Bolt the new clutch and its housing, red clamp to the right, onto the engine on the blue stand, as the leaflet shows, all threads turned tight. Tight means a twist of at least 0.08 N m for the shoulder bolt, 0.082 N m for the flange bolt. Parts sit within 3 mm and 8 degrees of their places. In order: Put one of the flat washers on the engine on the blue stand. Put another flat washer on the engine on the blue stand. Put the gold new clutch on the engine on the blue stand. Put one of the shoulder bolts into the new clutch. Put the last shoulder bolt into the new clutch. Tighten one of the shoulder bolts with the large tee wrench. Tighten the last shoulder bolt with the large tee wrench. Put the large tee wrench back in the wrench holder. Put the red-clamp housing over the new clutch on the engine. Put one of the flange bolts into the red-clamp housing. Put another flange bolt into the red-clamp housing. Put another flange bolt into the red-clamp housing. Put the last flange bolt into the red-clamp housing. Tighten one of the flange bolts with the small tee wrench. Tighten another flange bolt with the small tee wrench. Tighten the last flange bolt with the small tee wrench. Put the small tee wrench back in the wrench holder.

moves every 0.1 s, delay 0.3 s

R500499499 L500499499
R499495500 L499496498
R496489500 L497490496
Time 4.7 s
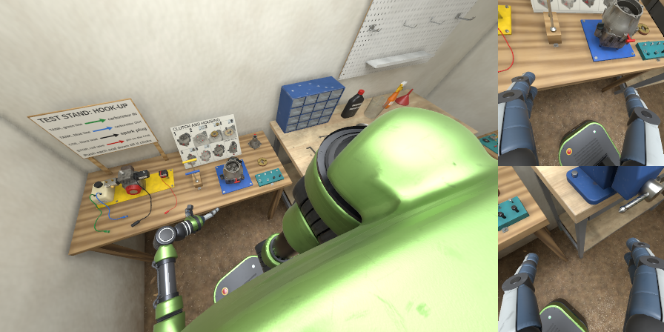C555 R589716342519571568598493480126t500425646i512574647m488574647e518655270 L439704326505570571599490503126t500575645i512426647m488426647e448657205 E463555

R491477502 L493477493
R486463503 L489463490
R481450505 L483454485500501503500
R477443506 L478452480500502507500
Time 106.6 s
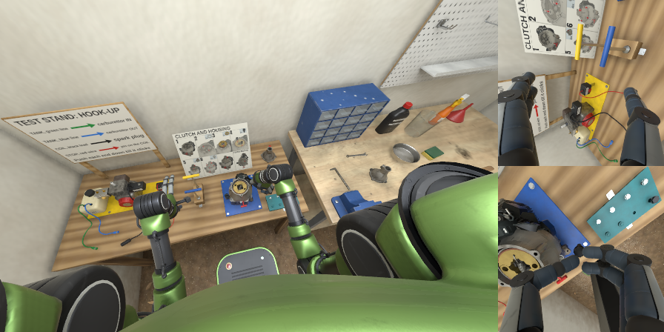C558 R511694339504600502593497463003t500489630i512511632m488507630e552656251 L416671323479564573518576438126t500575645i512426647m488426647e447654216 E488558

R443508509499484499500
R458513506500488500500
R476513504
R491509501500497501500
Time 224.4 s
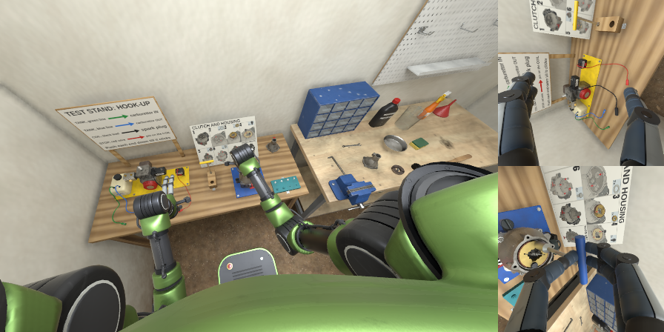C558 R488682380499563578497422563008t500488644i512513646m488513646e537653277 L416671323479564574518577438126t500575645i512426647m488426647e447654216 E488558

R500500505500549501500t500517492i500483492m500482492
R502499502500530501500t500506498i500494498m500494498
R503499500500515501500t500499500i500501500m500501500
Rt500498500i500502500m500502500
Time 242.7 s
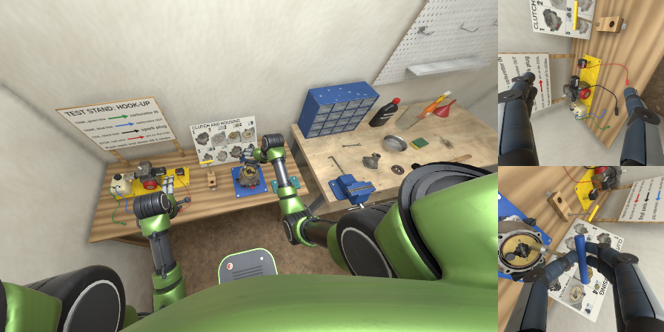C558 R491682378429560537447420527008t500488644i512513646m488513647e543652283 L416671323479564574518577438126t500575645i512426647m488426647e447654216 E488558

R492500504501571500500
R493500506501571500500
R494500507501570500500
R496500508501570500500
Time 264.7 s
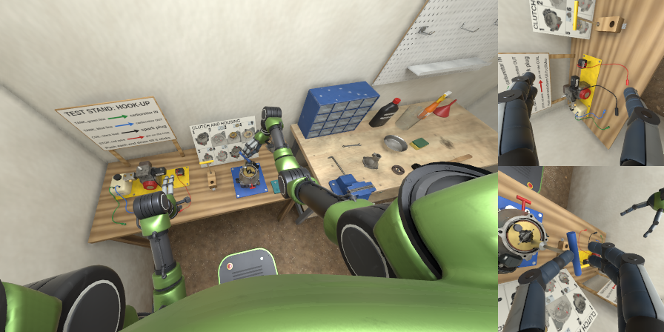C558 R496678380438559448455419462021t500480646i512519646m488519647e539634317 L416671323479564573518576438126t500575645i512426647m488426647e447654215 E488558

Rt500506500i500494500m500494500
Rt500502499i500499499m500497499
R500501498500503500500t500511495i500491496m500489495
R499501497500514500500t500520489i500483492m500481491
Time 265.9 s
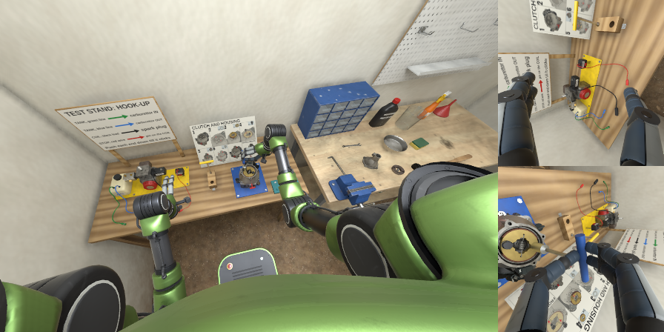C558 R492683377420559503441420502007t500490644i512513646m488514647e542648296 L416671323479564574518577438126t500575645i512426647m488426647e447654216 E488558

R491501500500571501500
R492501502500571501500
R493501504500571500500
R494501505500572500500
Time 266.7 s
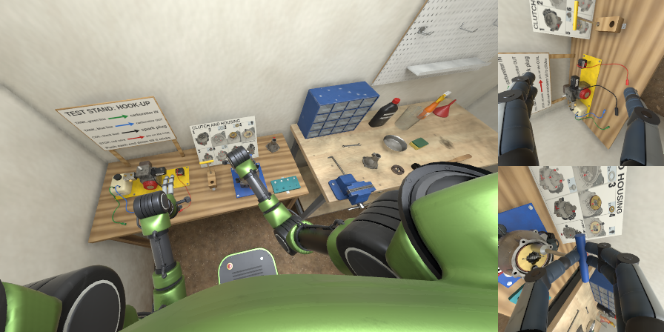C558 R488683381510559580507419559007t500490644i512513646m488514647e536653277 L416671323479564573518577438126t500575645i512426647m488426647e447654217 E488558

R501499502500534500500t500499500i500501500m500501500
R501499499500516501500t500498500i500502500m500502500
R502499498t500497500i500503500m500503500
R502499498500502501500t500496500i500504500m500503500
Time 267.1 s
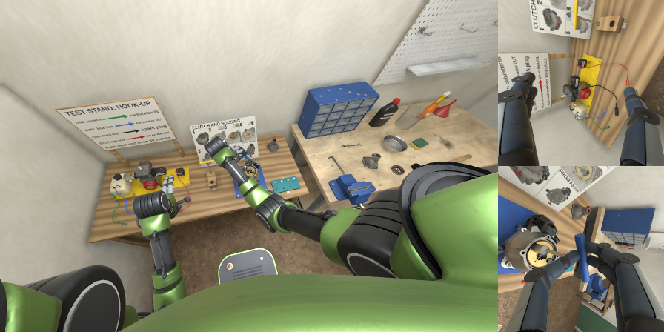C558 R489683383561558554543419539009t500489644i512514646m488515647e520644293 L416671323479564573518576438126t500575645i512426647m488426647e447654216 E488558

Rt500494500i500504500m500503499
R498496498t500495501i500502500m500502499
R496491496500499500500t500496501m500500499
R494483493500493500500
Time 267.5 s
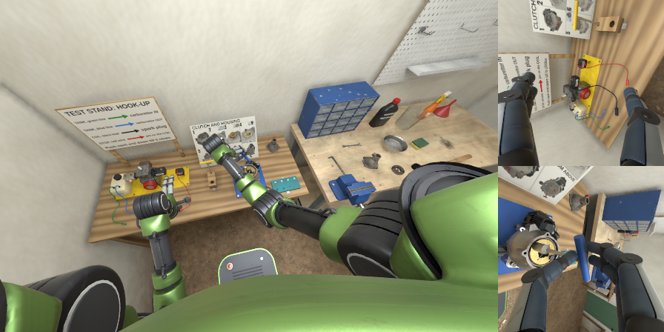C558 R489683383565559548547419535016t500485645i512518647m488518647e517641296 L416671323479564574518577438126t500575645i512426647m488426647e447654216 E488558

R496477491500485500500
R500478489500471500500
R504483488500457500500
R508491487500444500500
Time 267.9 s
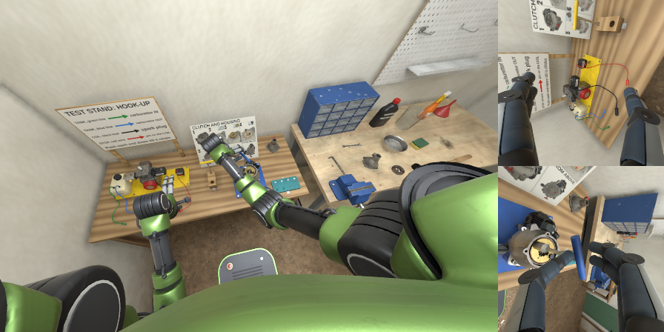C558 R487679381563559550546419537022t500481645i512519647m488519646e517641295 L416671323479564573518576438126t500575645i512426647m488426647e447654215 E488558

R511495487500436500500
R514498489500432500500
R515499492500430500500
R515499495501429500500
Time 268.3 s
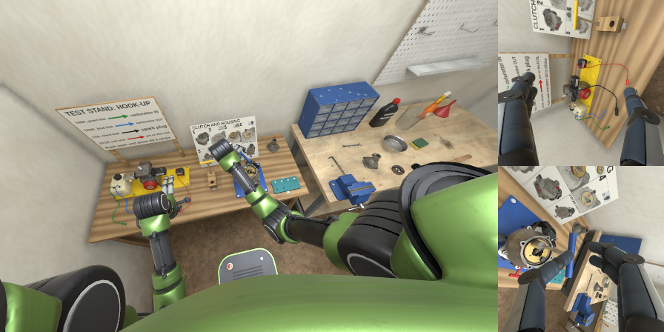C558 R487674379530559575522420555022t500480645i512519647m488519646e526649285 L416671323479564574518577438126t500575645i512426647m488426647e447654216 E488558

R515499497501429501500
R515499500501429501500
R515499503500429500500
R514499506501429500500
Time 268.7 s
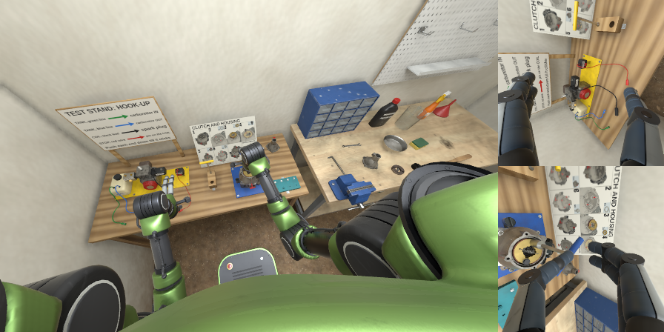C558 R490674377466560573475420554022t500480645i512519647m488519646e541654273 L416671323479564574518577438126t500575645i512426647m488426647e447654216 E488558

R512499508501429500500
R510499510500429500500
R508498511500431500500
R505497510500441500500
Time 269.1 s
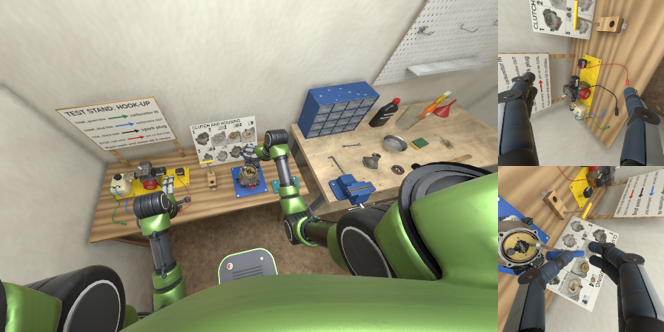C558 R494674377423559524444419518022t500480645i512519647m488519646e544652283 L416671323479564574518576438126t500575645i512426647m488426647e447654216 E488558

R503497508500454500500
R501498503500472500500
hold
hold
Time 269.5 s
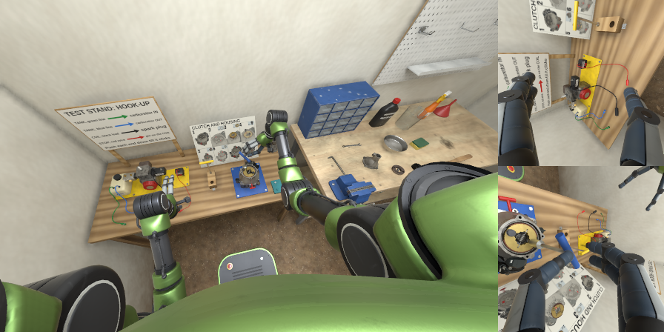C558 R496674380430558460449419472022t500480645i512519647m488519646e540638312 L416671323479564573518576438126t500575645i512426647m488426647e447654215 E488558

hold
R501499499501500500500
hold
hold
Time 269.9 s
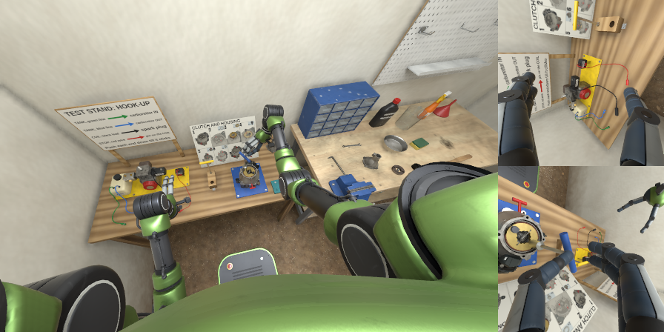C558 R497674380435558452453419466022t500480645i512519647m488519646e540635316 L416671323479564574518576438126t500575645i512426647m488426647e447654215 E488558

R499506500500497500500
R499513500501494500500
R497518499501492500500
R496520498501493500500
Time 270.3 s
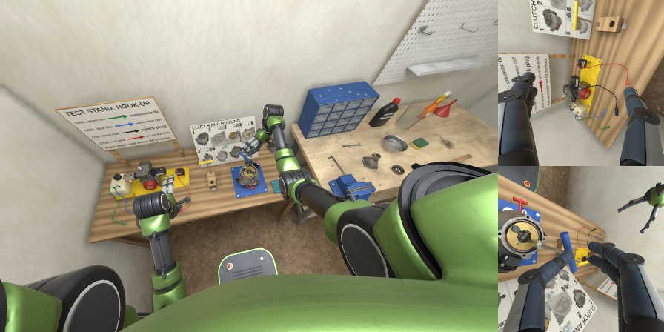C558 R497674380435559452453419465022t500480645i512519647m488519646e539635316 L416671323479564573518576438126t500575645i512426647m488426647e447654215 E488558

R495517496
R495512495t500504500i500496500m500496500
R497506495t500505500i500495500
Rt500505500i500495500m500496500
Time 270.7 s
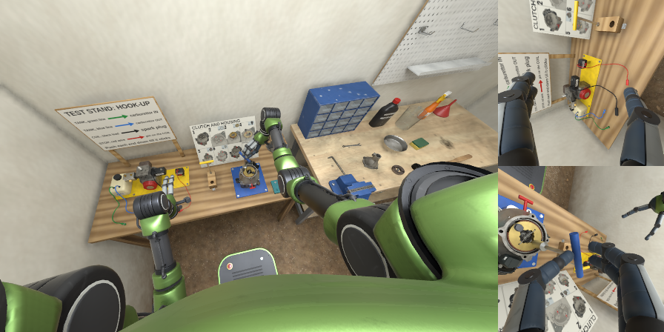C558 R496681380439559447456419461022t500480645i512519647m488519646e538633317 L416671323479564573518576438126t500575645i512426647m488426647e447654215 E488558

Rt500505500i500495500m500495500
Rt500505500i500495500
Rt500500499i500499500m500495500
Rt500510495i500492496m500493497
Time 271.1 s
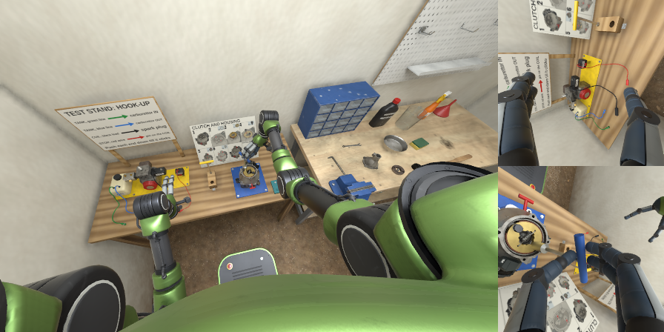C558 R495683379439559447456419461013t500485646i512515647m488515646e538634317 L416671323479564573518576438126t500575645i512426647m488426647e447654215 E488558

Rt500520489i500484492m500485493
Rt500528484i500479489m500480489
R500499499500499500500t500527485i500480490m500480490
Rt500526486i500480491
hold
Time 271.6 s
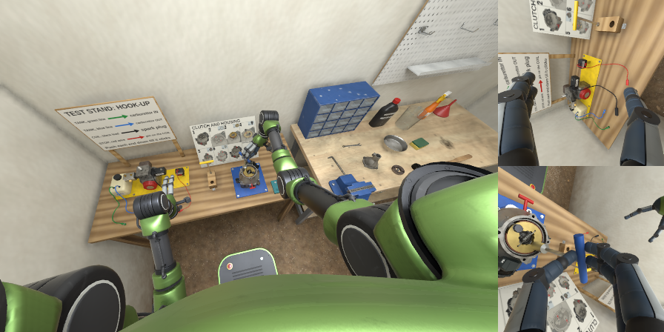C558 R495683379439559447456419461009t500487645i512512646m488513646e538634317 L416671323479564573518576438126t500575645i512426647m488426647e447654215 E488558

R500499498500503500500
R500499496500514500500
R499500494500528500500
R498500492500542500500
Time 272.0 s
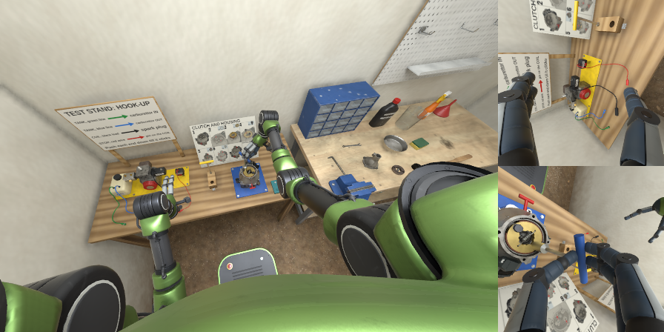C558 R495683379440559446456419460008t500488644i512512646m488512646e538634317 L416671323479564573518576438126t500575645i512426647m488426647e447654215 E488558

R497500491500552500500
R496499491500555500500
R495499492500555501500
R493499494500553501500
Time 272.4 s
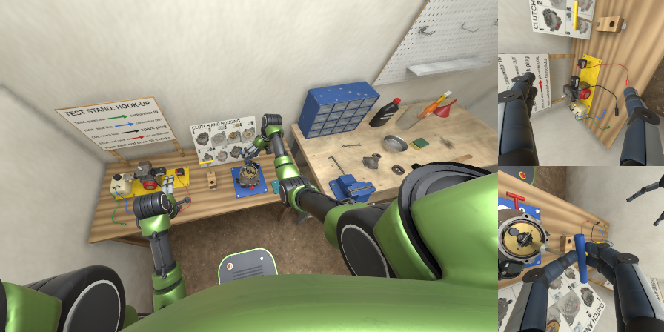C558 R494683378428559464447419473008t500488644i512512646m488513646e540640308 L416671323479564573518576438126t500575645i512426647m488426647e447654215 E488558

R493500495500551501500
R494499497500543501500
R496499498500534501500
R498499499500521501500
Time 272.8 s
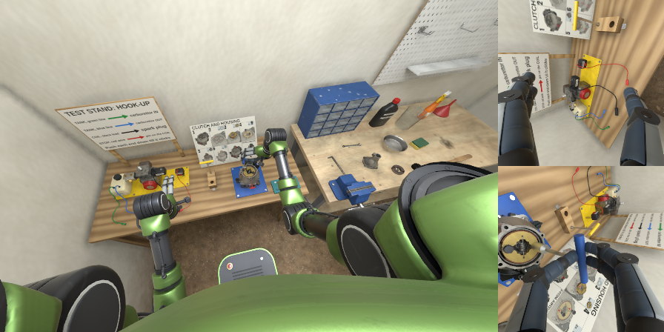C558 R492683377421559514441420510008t500488644i512512646m488513646e543651288 L416671323479564574518577438126t500575645i512426647m488426647e447654216 E488558

hold
hold
hold
Rt500524487i500479490
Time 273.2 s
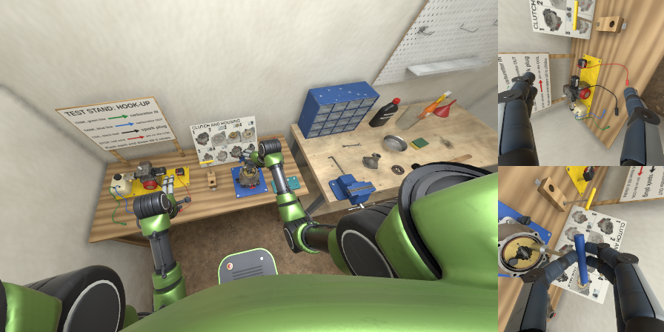C558 R491683378434559546451419533008t500488644i512512646m488513646e544654277 L416671323479564574518576438126t500575645i512426647m488426647e447654216 E488558

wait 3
R500499498
hold
hold
R501499498500502500500
R501499498500505500500
R501499498501509501500
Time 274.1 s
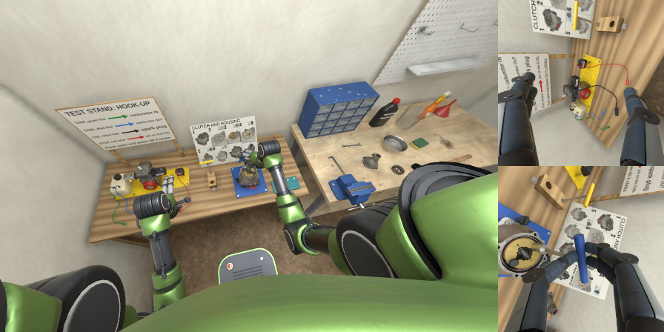C558 R490683377435559548453419535008t500488644i512512646m488513646e544654276 L416671323479564573518576438126t500575645i512426647m488426647e447654216 E488558

R500500498501513502500
R499500498501516502500
R498500498500518501500
R498500498500518500500
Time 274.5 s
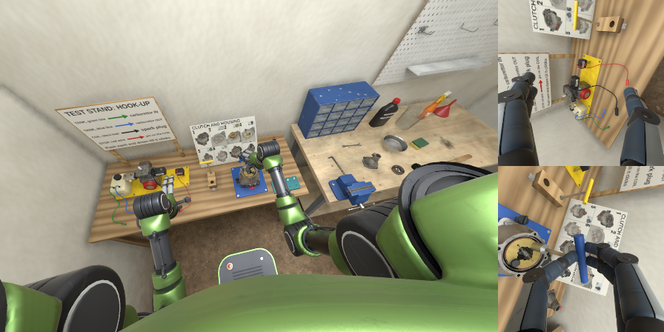C558 R491683377439558554456419538008t500488644i512512646m488513646e544654274 L416671323479564573518576438126t500575645i512426647m488426647e447654216 E488558

R498500499500517500500
R498500499500515500500
R498500499500513501500m500479489
R499500499500512501500
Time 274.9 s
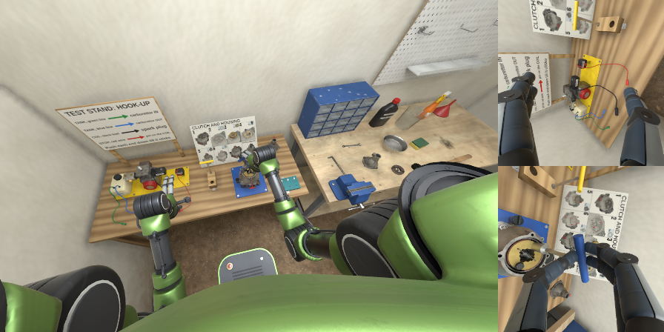C558 R490683378449558564464418545008t500488644i512512646m488513646e544655272 L416671323479564573518576438126t500575645i512426647m488426647e447654216 E488558

R499500499500511500500
R499499499500511500500
R499499500500510500500
R498500500501509501500
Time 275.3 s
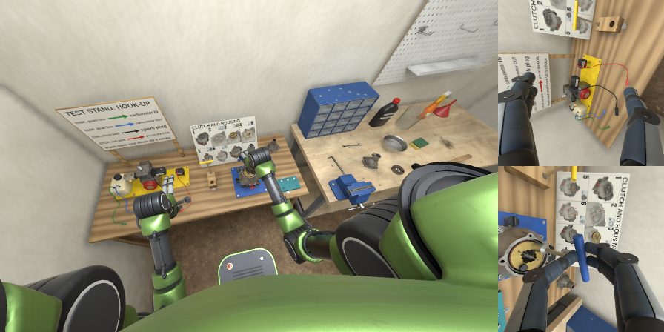C558 R490683378460557571472418550008t500488644i512512646m488514646e544655271 L416671323479564573518576438126t500575645i512426647m488426647e447654216 E488558

R499500500501507501500
hold
hold
R500499499500501500500
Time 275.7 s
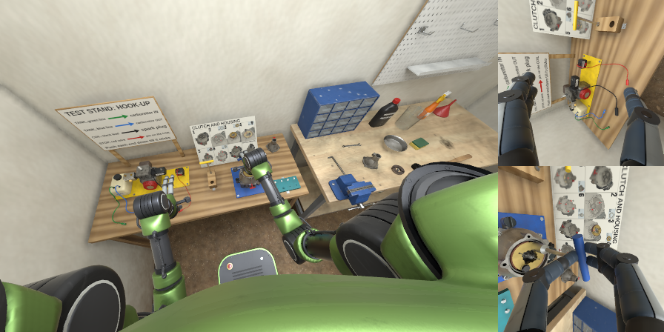C558 R490683378468557576478418552008t500488644i512512646m488514646e543655270 L416671323479564573518576438126t500575645i512426647m488426647e447654216 E488558

hold
Rt500523488i500480491m500477489
hold
R500500499500500500500
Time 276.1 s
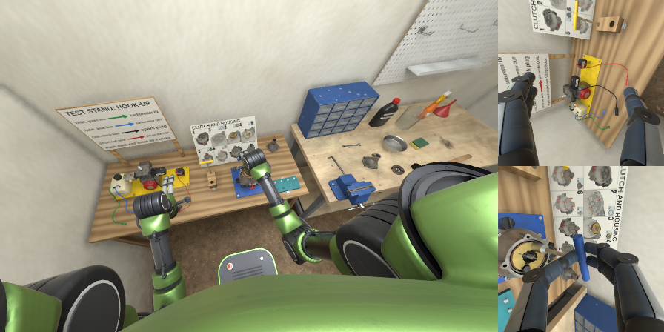C558 R490683378470557577479418553008t500488644i512512646m488514646e543655270 L416671323479564574518576438126t500575645i512426647m488426647e447654216 E488558

R501500499500498500500
R501499498500495500500
R502499498499491500500
R503499498500489500500
R503499498500490501500
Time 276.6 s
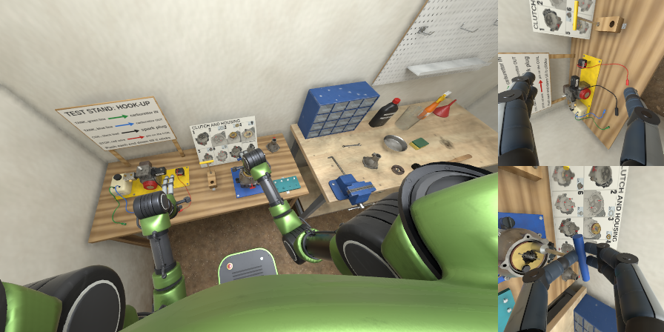C558 R490683378469557576478418552008t500488644i512512646m488513646e543655270 L416671323479564574518576438126t500575645i512426647m488426647e447654216 E488558

R502499498500492501500
hold
hold
hold
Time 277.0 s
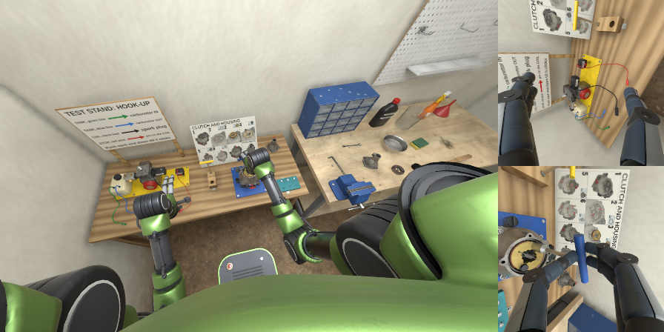C558 R490683378460557572472418550008t500488644i512512646m488513646e544655270 L416671323479564573518576438126t500575645i512426647m488426647e447654216 E488558

hold
R500498499
R500496499
R501492499
R501487499
R501484499
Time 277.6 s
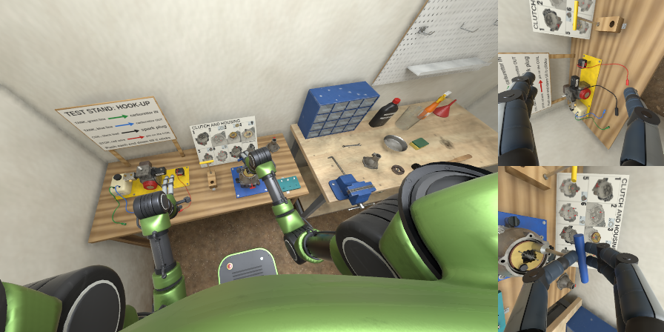C558 R490683377458557570471418549008t500488644i512512646m488513646e544655270 L416671323479564573518576438126t500575645i512426647m488426647e447654216 E488558

R500483499
R500487499
hold
hold
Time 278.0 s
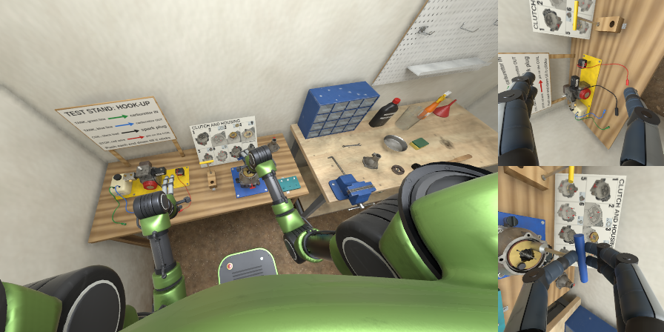C558 R490680377458557570471418549008t500488644i512512646m488513646e544655271 L416671323479564573518576438126t500575645i512426647m488426647e447654216 E488558

hold
R501499498500502499500
R501499497500504499500
R500499495499508498500
R500499493499512497500
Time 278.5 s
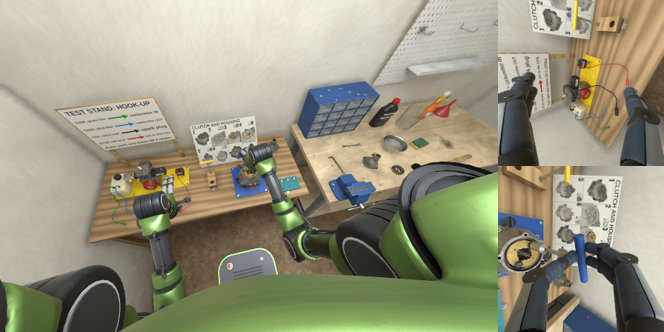C558 R490677378458557570471418549008t500488644i512512646m488513646e543655271 L416671323479564573518576438126t500575645i512426647m488426647e447654216 E488558

R500499491499514497500
R500498491500516497500
R501499490500517497500
R501498491501517497500
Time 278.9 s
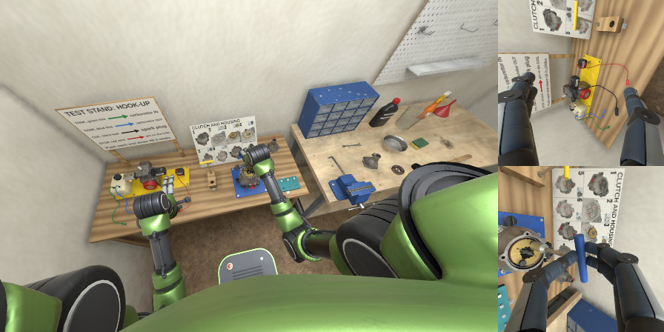C558 R490677376466559574474419553008t500488644i512512646m488513646e542655271 L416671323479564573518576438126t500575645i512426647m488426647e447654216 E488558

R501499491501517497500
R500499491502517497500
R500499491503517498500t500523489i500479490m500478488
R500499491504516498500
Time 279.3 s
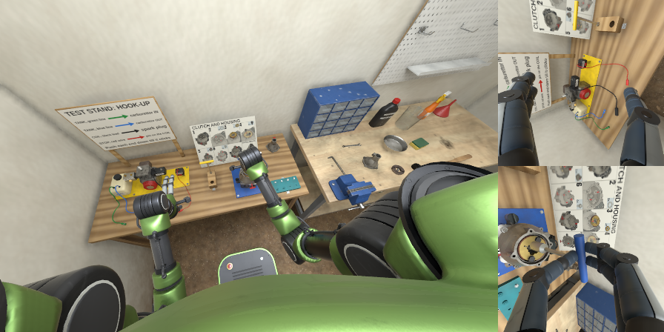C558 R491677374481560578481420557008t500488644i512512646m488513646e542655270 L416671323479564573518576438126t500575645i512426647m488426647e447654216 E488558

R500499491505516498500
R500500491506516498500
R501500491507516498500
R501500491507515498500
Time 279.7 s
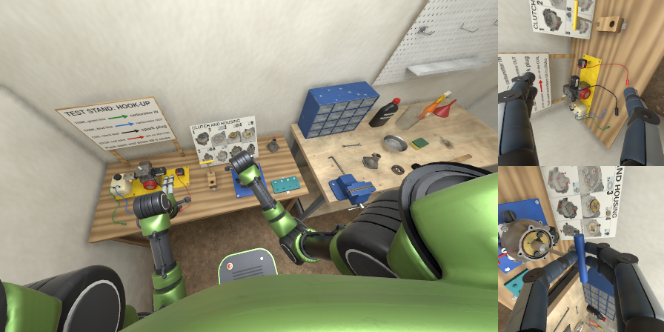C558 R491676371499557582490418557008t500487644i512512646m488512645e540655270 L416671323479564573518576438126t500575645i512426647m488426647e447654216 E488558

R501500491508515498500
R500501491508515499500
R500501491510515499500
R500502491510514499500
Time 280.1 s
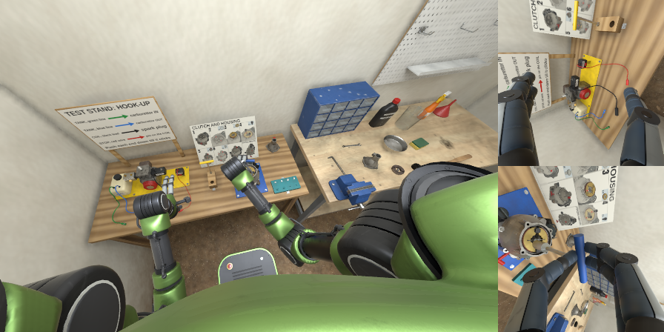C558 R492677369518550585499414551008t500487645i512512646m488512645e539655269 L416671323479564573518576438126t500575645i512426647m488426647e447654216 E488558

R501502491511513499500
R501502491511513499500
R501501492512512499500
R501502492513512498500
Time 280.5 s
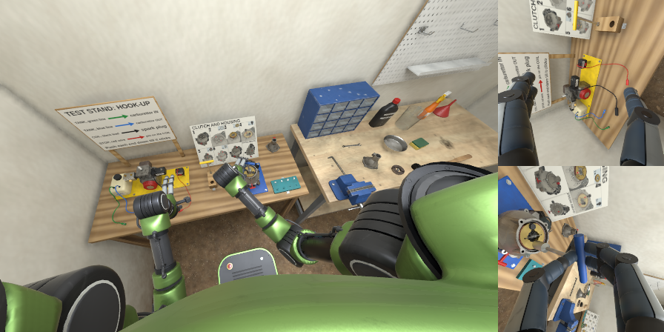C558 R492677366532542585506409542008t500487645i512512646m488512645e538655269 L416671323479564573518576438126t500575645i512426647m488426647e447654216 E488558

R501503493513511498500
R501505493512509499500
R502508495509506499500
R502512497506503500500
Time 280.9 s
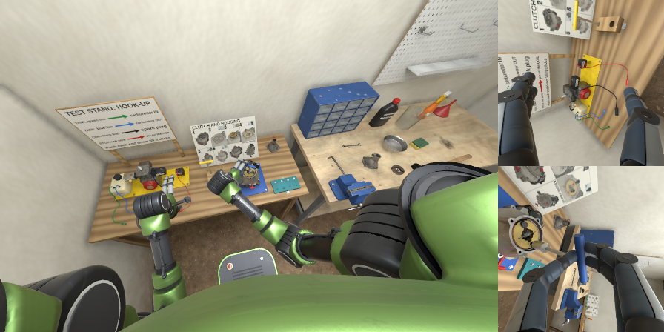C558 R493678364545529584509405528008t500487645i512512646m488512645e536654268 L416671323479564573518576438126t500575645i512426647m488426647e447654216 E488558

R503512499t500524488m500480490
R502510501
R502506500
R501503500
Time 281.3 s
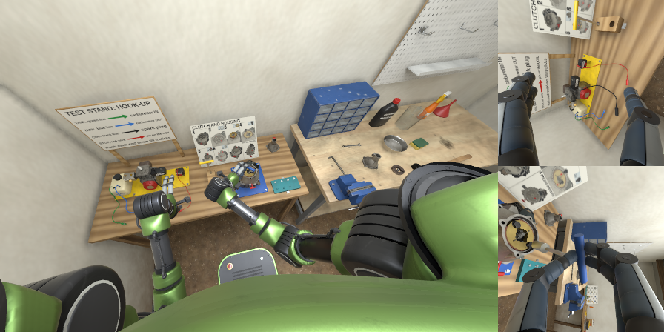C558 R493680362553519583510402516008t500487645i512512646m488512645e535654268 L416671323479564573518576438126t500575645i512426647m488426647e447654216 E488558

hold
hold
hold
R501499498499499500500
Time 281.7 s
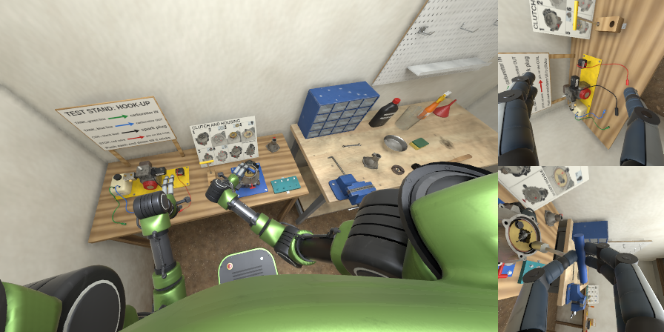C558 R493683363553518583510402515008t500487645i512512646m488512645e535654268 L416671323479564573518576438126t500575645i512426647m488426647e447654216 E488558

R501500498498498500500
R502501498498498500500
R502501499
hold
R501500500
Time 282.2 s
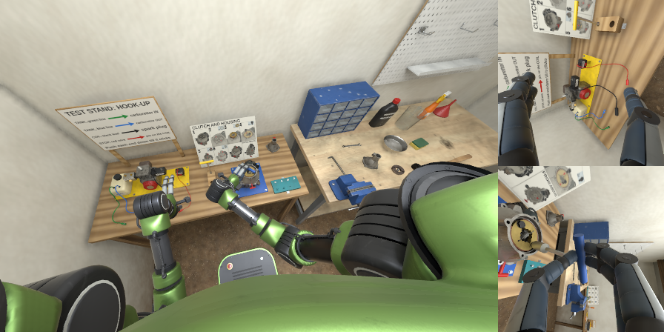C558 R493683362552520583510402517008t500487645i512512646m488512645e536654268 L416671323479564573518576438126t500575645i512426647m488426647e447654216 E488558

R501499501
R502498502
R503497503
R503497503
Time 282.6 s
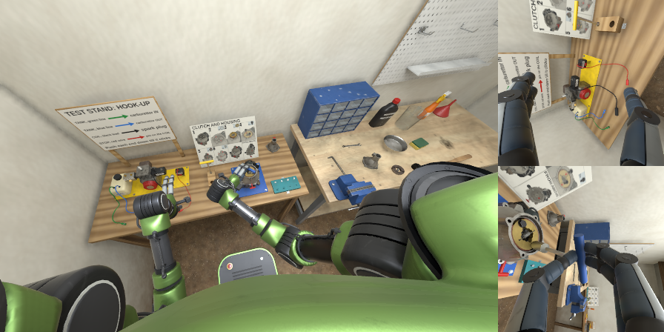C558 R494684363551520584510402518008t500487645i512512646m488512645e536654268 L416671323479564573518576438126t500575645i512426647m488426647e447654216 E488558

R503497502
hold
R502499499499497499500
R502500498499495498500
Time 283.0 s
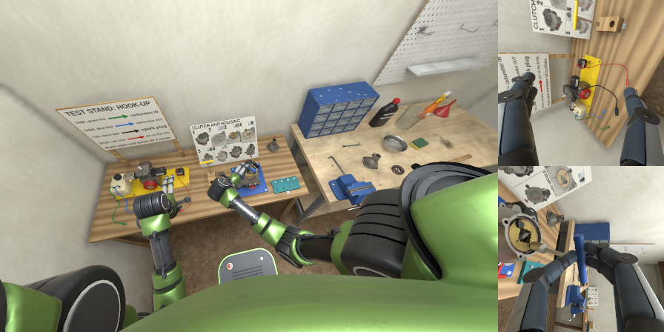C558 R494683364551520584510402518008t500487645i512512646m488512645e536654268 L416671323479564573518576438126t500575645i512426647m488426647e447654216 E488558

R502500499500500501500
R502499502501507504500
R504496508496505505500
R508494512490498505500
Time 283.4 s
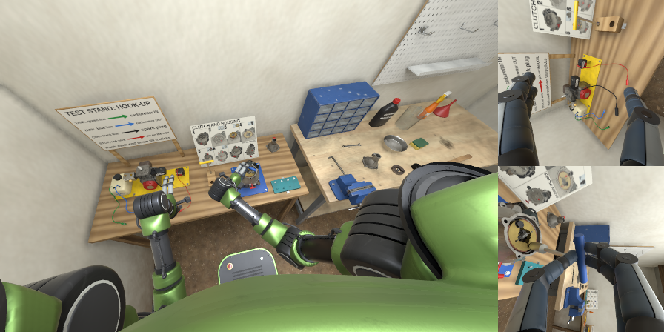C558 R495683364548521585509402519008t500487645i512512646m488512645e537655267 L416671323479564573518576438126t500575645i512426647m488426647e447654216 E488558

R511492516486497507500
R512492517485501509500
R512492518485503510500
R512494518485501509500
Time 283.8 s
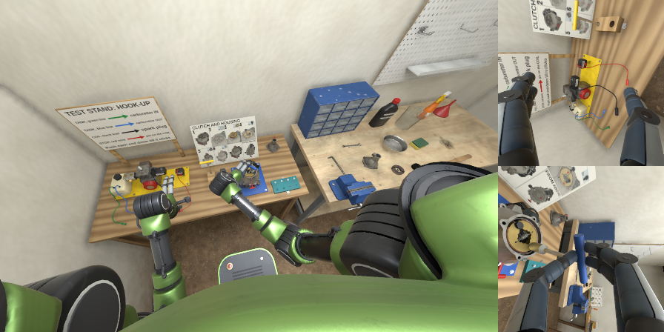C558 R497682367549532581516405527008t500487645i512512646m488512645e537654269 L416671323479564573518576438126t500575645i512426647m488426647e447654216 E488558

R511495517485498508500
R510496515487498508500
R506498508491499505500
R503499502
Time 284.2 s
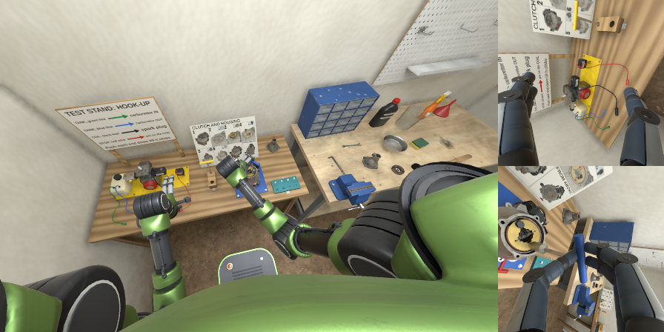C558 R500681373546549574525413542008t500487645i512512646m488512645e535653274 L416671323479564574518576438126t500575645i512426647m488426647e447654216 E488558

R500500498
hold
R500499498500500500500
hold
